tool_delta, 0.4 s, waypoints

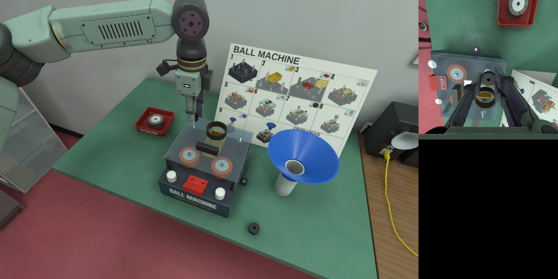R -32 390 439, 0 100 0, 26 0 97, 25. Base. Camera 556, 2 75 67, 100 -3 0

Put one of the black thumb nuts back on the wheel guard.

R500499510500500496475 B500500500
